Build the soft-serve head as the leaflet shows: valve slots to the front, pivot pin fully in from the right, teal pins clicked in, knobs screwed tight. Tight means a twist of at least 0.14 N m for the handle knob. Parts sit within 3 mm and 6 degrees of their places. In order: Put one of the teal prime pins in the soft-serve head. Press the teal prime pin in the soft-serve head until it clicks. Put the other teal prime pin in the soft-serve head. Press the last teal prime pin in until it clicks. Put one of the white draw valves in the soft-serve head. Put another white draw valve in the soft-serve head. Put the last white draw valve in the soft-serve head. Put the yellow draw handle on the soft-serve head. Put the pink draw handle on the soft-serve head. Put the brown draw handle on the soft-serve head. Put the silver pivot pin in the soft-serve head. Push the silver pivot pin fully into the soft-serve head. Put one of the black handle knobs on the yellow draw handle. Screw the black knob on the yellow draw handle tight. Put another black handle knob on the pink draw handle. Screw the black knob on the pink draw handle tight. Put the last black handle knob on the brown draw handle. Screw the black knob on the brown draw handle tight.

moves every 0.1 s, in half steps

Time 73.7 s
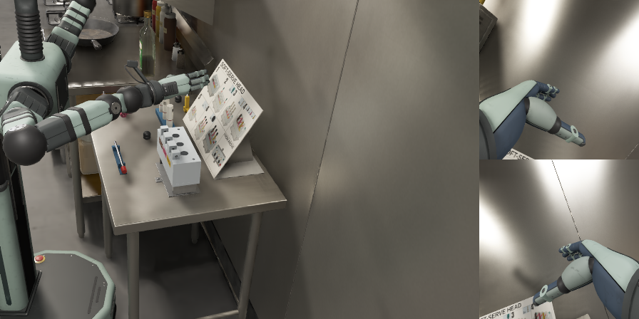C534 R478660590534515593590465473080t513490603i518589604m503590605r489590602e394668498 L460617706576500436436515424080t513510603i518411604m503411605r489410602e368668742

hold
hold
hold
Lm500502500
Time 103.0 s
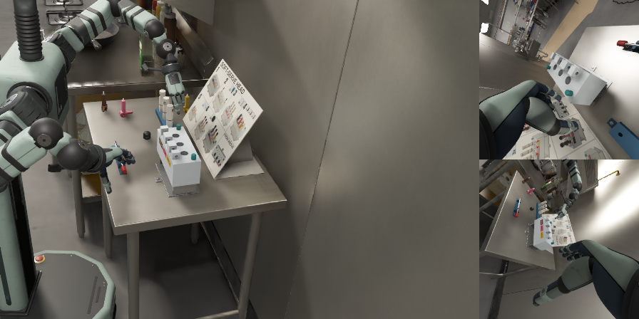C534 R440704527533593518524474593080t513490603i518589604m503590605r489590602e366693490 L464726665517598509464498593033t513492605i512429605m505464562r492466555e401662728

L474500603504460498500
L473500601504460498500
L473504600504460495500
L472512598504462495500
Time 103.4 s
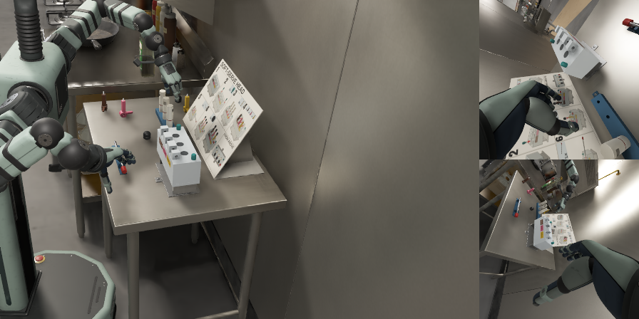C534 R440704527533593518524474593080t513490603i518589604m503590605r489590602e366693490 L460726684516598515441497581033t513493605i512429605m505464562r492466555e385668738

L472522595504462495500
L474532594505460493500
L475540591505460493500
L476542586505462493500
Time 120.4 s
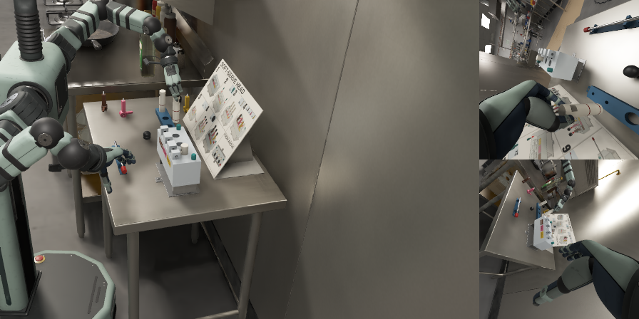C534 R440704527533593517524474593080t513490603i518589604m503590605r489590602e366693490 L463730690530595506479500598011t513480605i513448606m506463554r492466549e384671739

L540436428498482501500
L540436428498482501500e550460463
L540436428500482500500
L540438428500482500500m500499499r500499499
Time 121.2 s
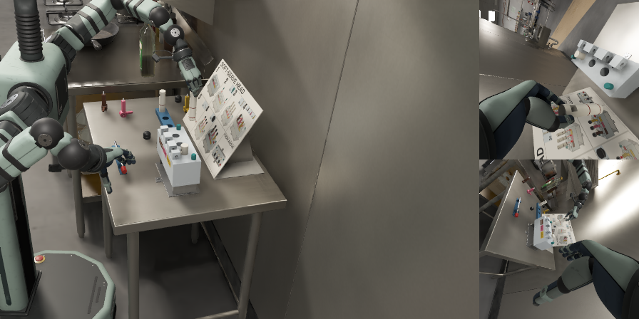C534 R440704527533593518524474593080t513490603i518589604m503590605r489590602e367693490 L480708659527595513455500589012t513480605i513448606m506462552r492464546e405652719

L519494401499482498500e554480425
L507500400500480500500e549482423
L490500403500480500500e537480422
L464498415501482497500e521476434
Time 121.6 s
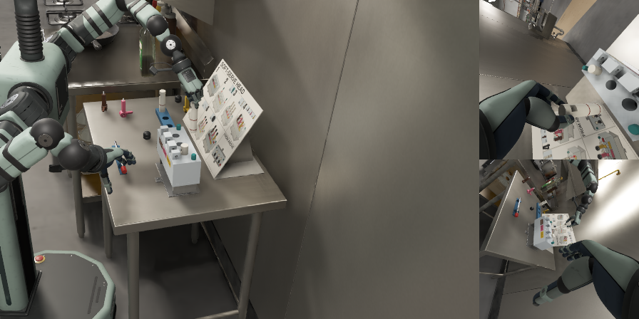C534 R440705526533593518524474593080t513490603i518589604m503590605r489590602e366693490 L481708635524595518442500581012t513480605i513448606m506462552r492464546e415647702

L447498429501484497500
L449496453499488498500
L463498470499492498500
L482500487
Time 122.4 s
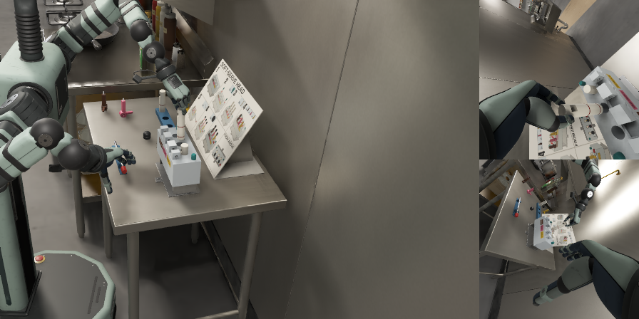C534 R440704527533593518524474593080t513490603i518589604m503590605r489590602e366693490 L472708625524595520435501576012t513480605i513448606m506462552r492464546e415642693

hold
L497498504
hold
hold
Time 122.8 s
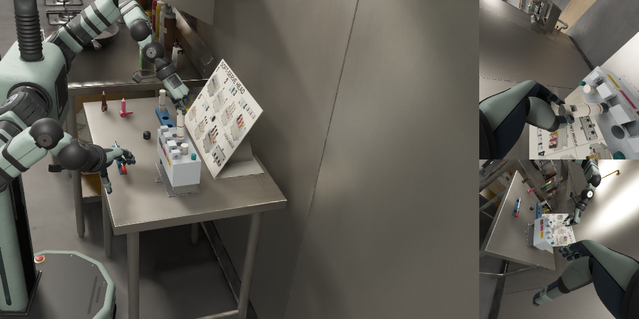C534 R440704527533593518524474593080t513490603i518589604m503590605r489590602e366693490 L472708625524595520435501576012t513480605i513448606m506462552r492464546e415642693

hold
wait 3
L495498503
hold
hold
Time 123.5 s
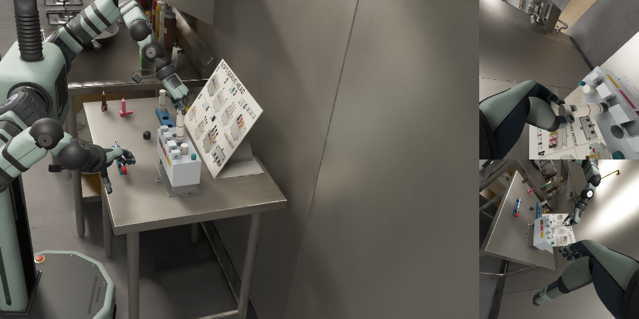C534 R440704527533593518524474593080t513490603i518589604m503590605r489590602e366693490 L472708625524595520435501576012t513480605i513448606m506462552r492464546e415642693

L499498503
L499500503
L499512498503502501500
L500524496503504501500
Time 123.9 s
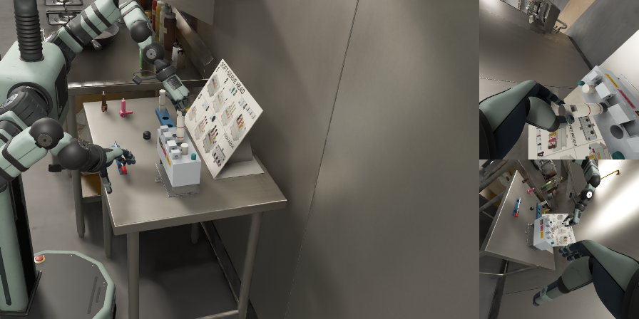C534 R440704527533593518524474593080t513490603i518589604m503590605r489590602e366693490 L472710625524595521436500577012t513480605i513448606m506462552r492464546e416642692

L500528496
L498528501
L497532504
L497542504
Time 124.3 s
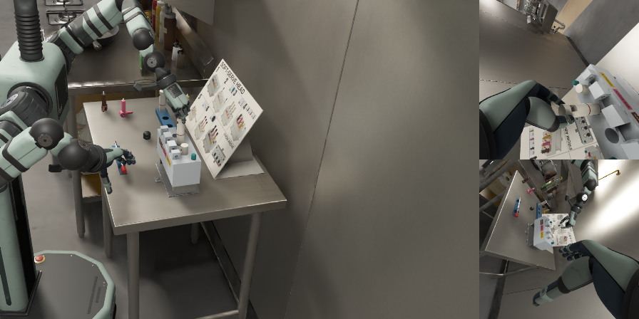C534 R440704527533593518524474593080t513490603i518589604m503590605r489590602e366693490 L473717624524595521436499577012t513480605i513448606m506462552r492464546e418645692

L496552502
L496558502e525534495
L498558501e525536495
L498552501e520532496
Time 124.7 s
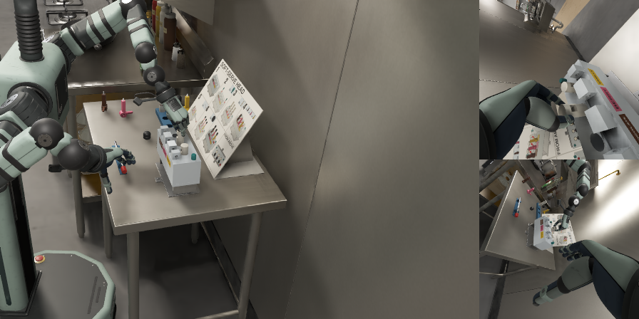C534 R440704527533593518524474593080t513490603i518589604m503590605r489590602e366693490 L473728624524595521436499577012t513480605i513448606m506462552r492464546e423651691

L496538502
L496522502
L496508502
L496502502
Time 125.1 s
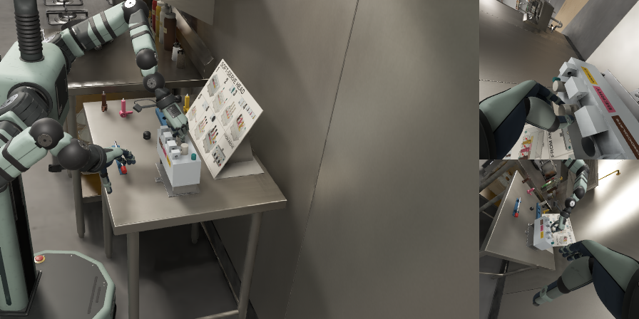C534 R440704527533593518524474593080t513490603i518589604m503590605r489590602e366693490 L472733624524595521436499577012t512480605i513448606m506462552r492464546e425654691

hold
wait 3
Lt503481494
hold
hold
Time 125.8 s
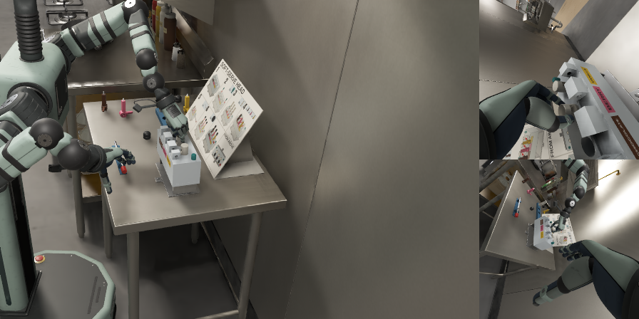C534 R440704527533593518524474593080t513490603i518589604m503590605r489590602e367693490 L472733624524595521436499577013t513480605i513447606m506462552r492464546e425654690

Lt501490498i502510497
Lt499500500i500501500
Lt500501500i500499500
Lt500501500
Li500499500
L499498503t500501500
L499494503t500505500i500495500m500500501
L497484504t500507500i500489499m500500502r500501504
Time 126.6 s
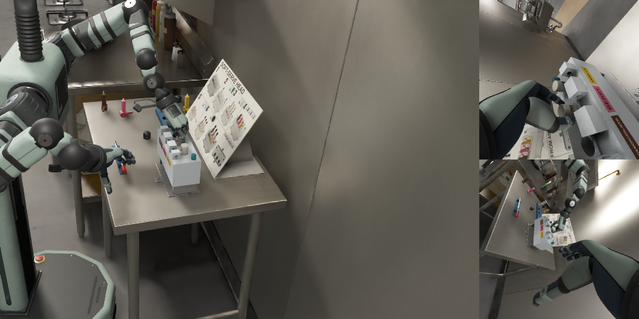C534 R440704527533593518524474593080t513490603i518589604m503590605r489590602e367693490 L473733624524595521436499577016t512482605i513445606m506462552r492464546e424654691

L495466512t500509500i500487499m500502506r500502506
L491450525t500509500i500488500m499501507r500502507
L482450558500502500500i500492500m499501506
L475458591t500503500m500500505r500500503
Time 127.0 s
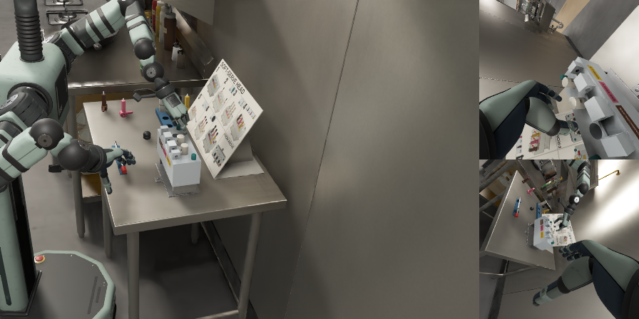C534 R440704526533593518524474593080t513490603i518589604m503590605r489590602e366693490 L471725630524595521437499577033t512493605i513431606m505463559r492466553e419650697

L473472608500502500500m500500503r500500502e444506602
L472482611500502500500t500499500
L472492611500502500500
L472498611500502500500
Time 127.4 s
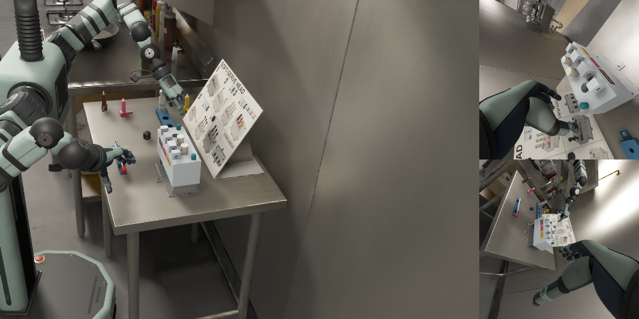C534 R440704527533593518524474593080t513490603i518589604m503590605r489590602e366693490 L466721650525595520438500578034t512493605i513429605m505463562r492466555e405652719

L469500610
L469500610500502500500
L470508612500502500500
L472516611500502500500e420574558
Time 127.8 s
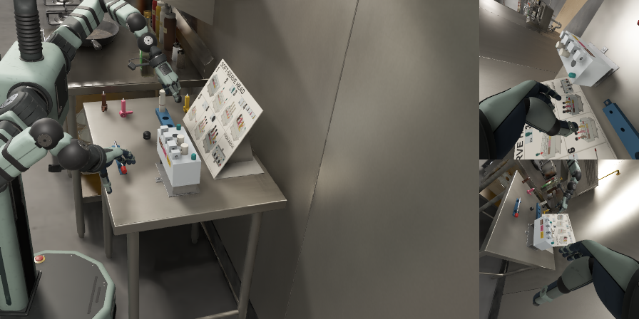C534 R440704527533593518524474593080t513490603i518589604m503590605r489590602e366693490 L460721673526595519439500579034t512493605i513429605m505463562r492466555e386663736

L473524608501502502500e424580549
L474532606501502502500
L473536604500502500500
L473536604500502500500
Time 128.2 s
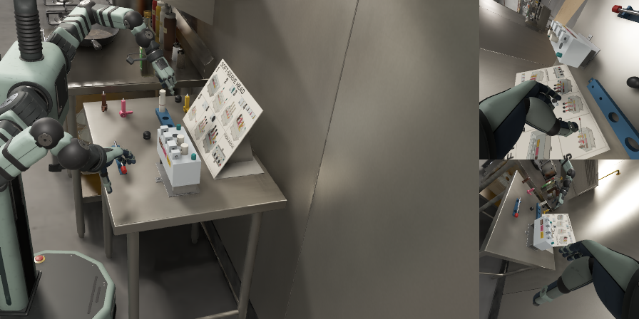C534 R440704527533593518524474593080t513490603i518589604m503590605r489590602e366693490 L453728699526595518441500580034t512492605i513429605m505463562r492466555e370680744

L472534607
L473534604500502500500
L474532599
L476530593503502501500
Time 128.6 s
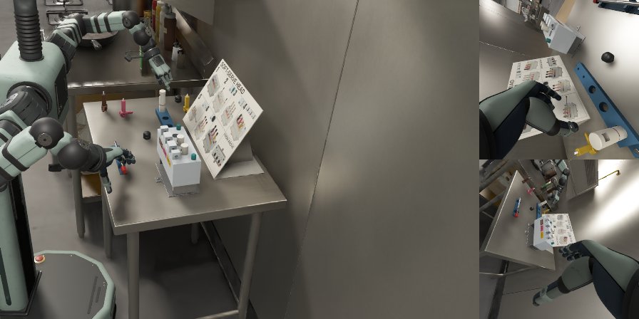C534 R440704527533593518524474593080t513490603i518589604m503590605r489590602e367693490 L448735718526595517442501581034t512492605i513429605m505463562r492466555e359693745

L481524574503502501500
L487516551
L491508525
hold
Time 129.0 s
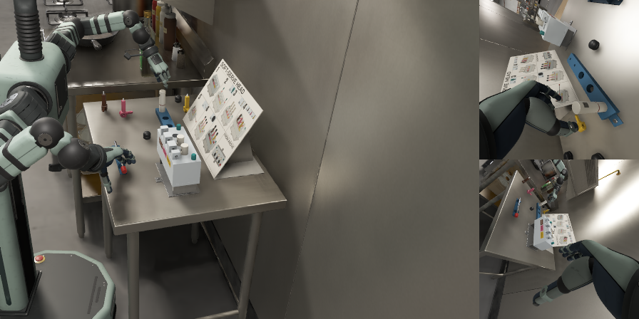C534 R440704527533593517524474593080t513490603i518589604m503590605r489590602e367693490 L444740733526595518442500582034t512492605i513429605m505463562r492466555e357696744

L497498499500500500500
hold
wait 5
L499500498
L501500497
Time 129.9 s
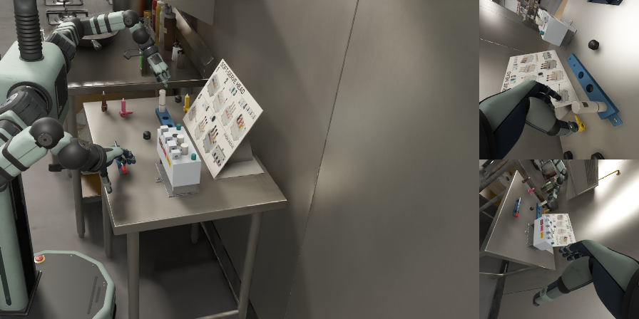C534 R440704527533593518524474593080t513490603i518589604m503590605r489590602e367693490 L444740733526595518442500582034t512492605i513429605m505463562r492466555e357696744

hold
hold
hold
L496516497t500498500i500504500
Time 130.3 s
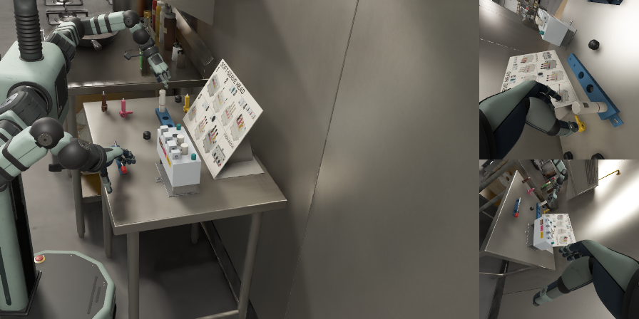C534 R440704527533593518524474593080t513490603i518589604m503590605r489590602e367693490 L445740732526595518442500582033t512492605i513429605m505463562r492466555e357696744

L497532495501500497500t500496500i500505500
L498538496i500505500
L499534498t500496500i500505500
L498520501t500496500i500505500
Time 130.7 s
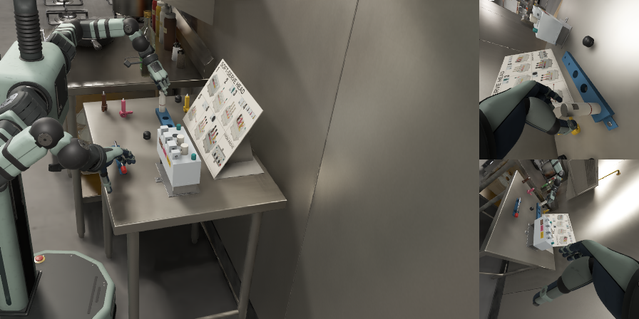C534 R440704527533593517524474593080t513490603i518589604m503590605r489590602e367693490 L445748732527595518443500582026t512488605i513435605m505463562r492466555e356698744

Lt500496500i500505500
Lt500496500i500505500
Lt500496500i500505500
Lt500495500i500505500
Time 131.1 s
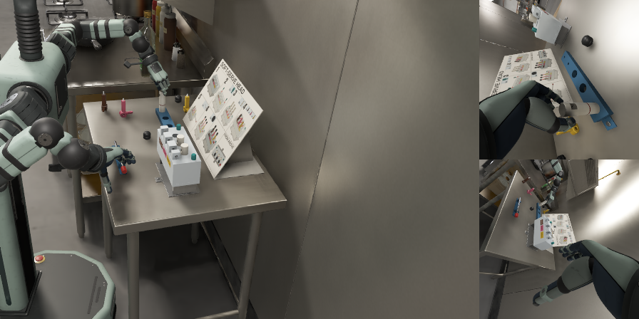C534 R440704527533593518524474593080t513490603i518589604m503590605r489590602e367693490 L445748732527595518442501582019t512484605i513441605m505463562r492466555e355698744

Lt500495500i500505500
Lt500495500i500505500
Lt500495500i500505500
Lt500494500i500506500
Lt500496499i500504499
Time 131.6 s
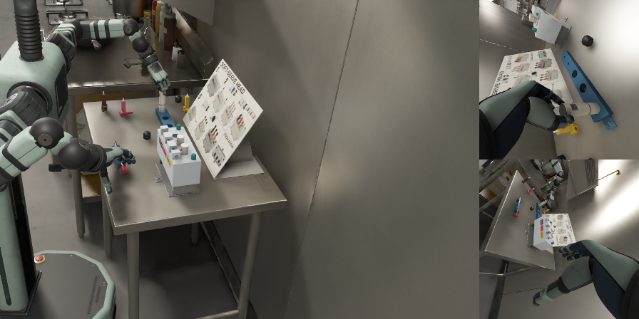C534 R440704527533593518524474593080t513490603i518589604m503590605r489590602e367693490 L445748732527595518442501582013t512479605i513445606m505463562r492466555e355698744

Lt501489497i502511496m500500498r500500498
Lt502483495i503516494m500500497
L497496499t502482495i503517494r500500497
L499480498t502481494m500500497
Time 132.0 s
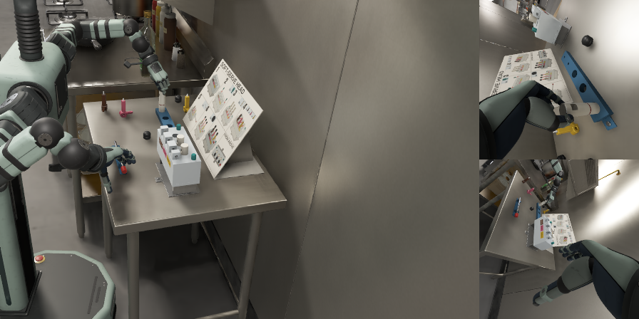C534 R440704527533593517524474593080t513490603i518589604m503590605r489590602e367693490 L445748732527595518442501582011t513478605i513446605m505463560r492466554e355698744

L499460494i502517494m500500497r500500498
L504442470r500500498
L510434447t502483495m500500497r500500498
L515428428
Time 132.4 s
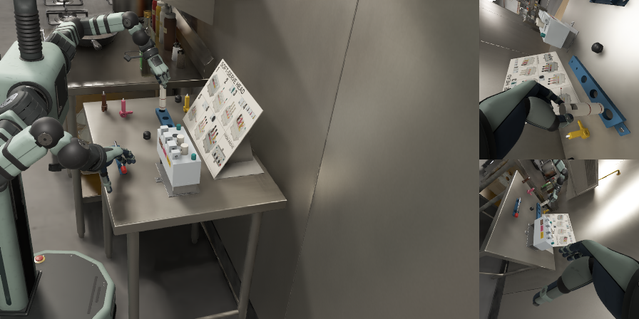C534 R440704527533593517524474593080t513490603i518589604m503590605r489590602e367693490 L446737726527595518442501582010t513478604i513446605m505463557r492466551e358695744

L517428418t501483495m500500498r500500498
L518428412m500500498r500500498
L518428412
L516428413
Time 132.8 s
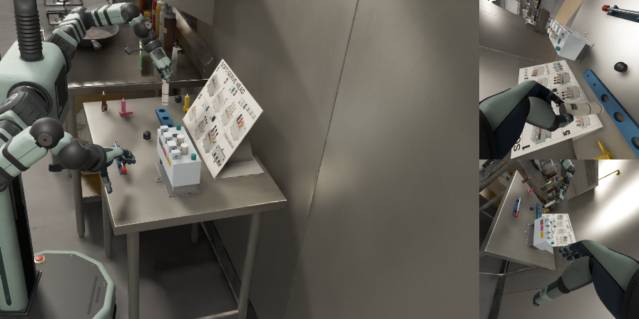C534 R440704527533593517524474593080t513490603i518589604m503590605r489590602e367693490 L451722708527595518442500582010t513478605i513446605m505463554r492466549e366684744

L516428413m500499499r500499499
L516430413
L519434410498500501500
L520448404
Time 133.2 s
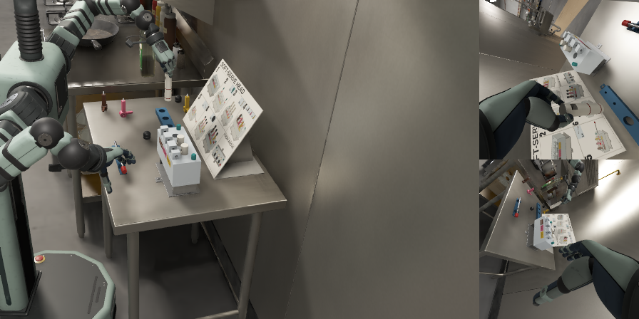C534 R440704527533593517524474593080t513490603i518589604m503590605r489590602e367693490 L455707689526595518442500582011t513478605i513446605m505462553r492465548e377667740

L522464399r500499499
L522482394500500500500
L523494392
L523502392e574456435
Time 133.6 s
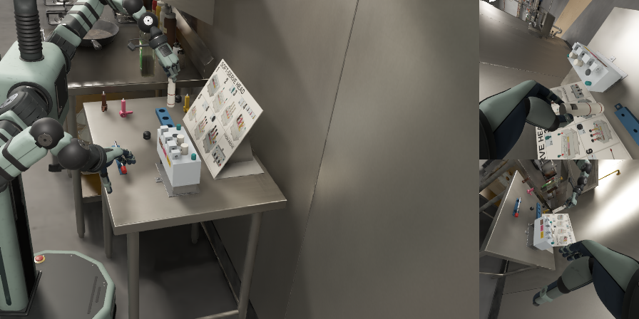C534 R440704527533593517524474593080t513490603i518589604m503590605r489590602e366693490 L460702667526595519442500582011t513478605i513446605m505462553r492464547e390652729

L523506392
L521514397
L519520405
L512520427
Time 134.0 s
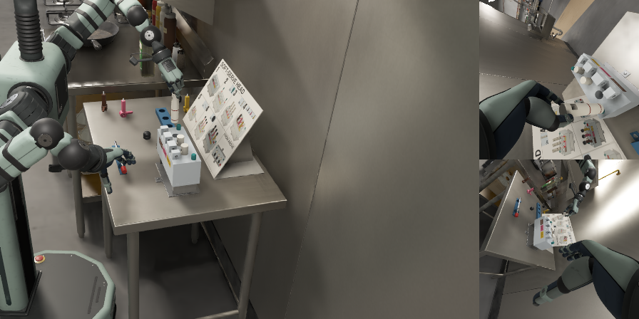C534 R440704526533593518524474593080t513490603i518589604m503590605r489590602e366693490 L466705644526595519442500582011t513478605i513446605m505462553r492464547e405645713

L508514452
L505506479
L498502496
hold
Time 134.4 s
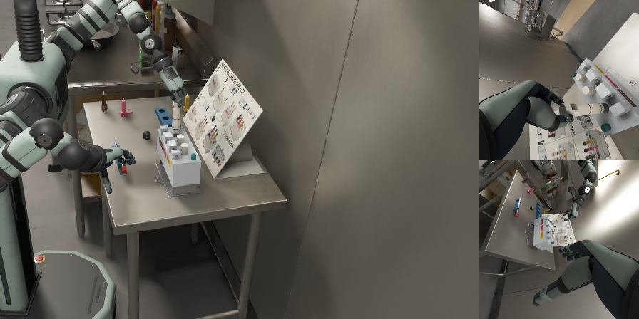C534 R440704527533593518524474593080t513490603i518589604m503590605r489590602e366693490 L467708637526595518442500582011t513478605i513446605m505462553r492464547e409644707

hold
hold
hold
hold
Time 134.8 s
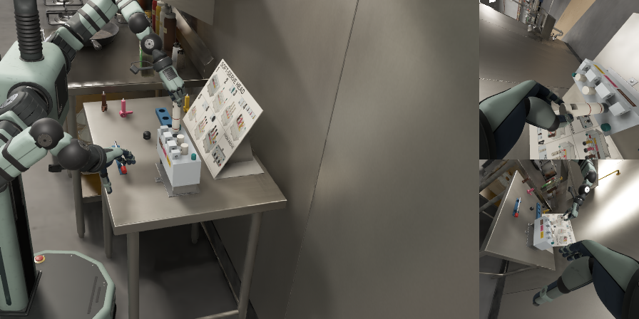C534 R440704527533593518524474593080t513490603i518589604m503590605r489590602e366693490 L467708637526595518442500582011t513478605i513446605m505462553r492464547e409644707

hold
hold
hold
L497498504
L498498505
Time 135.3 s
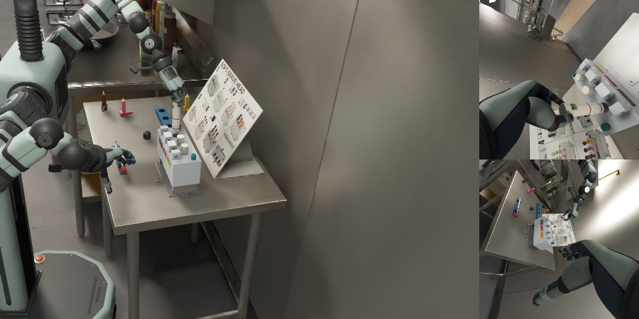C534 R440704527533593518524474593080t513490603i518589604m503590605r489590602e366693490 L467708638526595518442500582011t513478605i513446605m505462553r492464547e409644707

hold
hold
L496498502
hold
L496506500
